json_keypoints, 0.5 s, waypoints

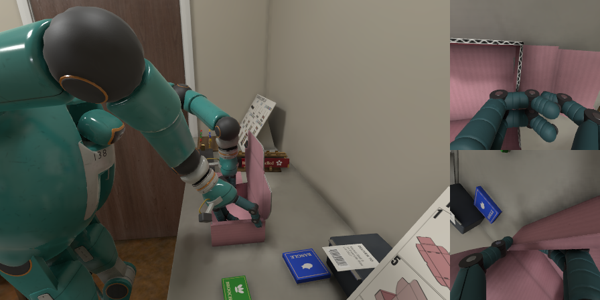R 523 -164 53, 62 -3 -78, -66 52 -54, 38, tips 0 -28 146, 12 27 147, -12 26 146. L 497 52 27, 2 17 -99, 1 99 17, 0, tips 0 31 129, 12 23 93, -12 23 89. Base. Camera 430 -647 425, 8 94 -33, 100 -9 -2
{"right": {"points": [447.9, -160.4, 147.0, 541.7, -178.8, 68.9, 503.5, -148.5, 37.4], "thumb": [0.0, -28.4, 146.0], "index": [11.5, 27.5, 146.8], "middle": [-11.5, 26.0, 146.2]}, "left": {"points": [494.5, 31.3, 144.9, 496.8, 61.6, 28.4, 496.7, 41.9, 25.0], "thumb": [0.0, 31.1, 129.3], "index": [11.5, 22.9, 92.8], "middle": [-11.5, 22.8, 89.3]}, "base": [0.0, 0.0, 0.000]}

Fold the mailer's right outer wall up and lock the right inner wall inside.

{"right": {"points": [442.7, -157.7, 142.2, 545.8, -186.2, 77.4, 502.8, -152.2, 32.6], "thumb": [0.0, -35.5, 145.0], "index": [11.5, 32.6, 146.8], "middle": [-11.5, 33.0, 146.2]}, "left": {"points": [491.4, 31.7, 133.6, 493.7, 63.5, 17.5, 493.4, 43.8, 13.8], "thumb": [0.0, 31.6, 129.6], "index": [11.5, 21.3, 96.8], "middle": [-11.5, 21.0, 94.8]}, "base": [0.0, 0.2, -0.001]}
